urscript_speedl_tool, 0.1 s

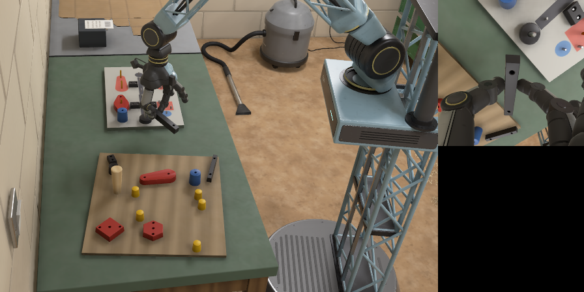R -112 1061 1549, -1 100 0, 58 0 82, 16, tips 0 -21 176, 30 111 167, 0 19 178, -30 110 168. Base. Camera 2031, 5 61 79, 100 -9 0

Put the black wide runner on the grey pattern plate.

speedl(in_tool([0.168, 0.099, -0.050, 0.00, 0.00, 0.79]), a=5)
rq_move(253)
set_thumb([0.000, 0.000, 0.000])
set_index([0.000, 0.000, 0.000])
set_middle([0.000, 0.000, 0.000])
set_ring([0.000, 0.000, 0.000])
set_base([0.000, 0.000, 0.00])
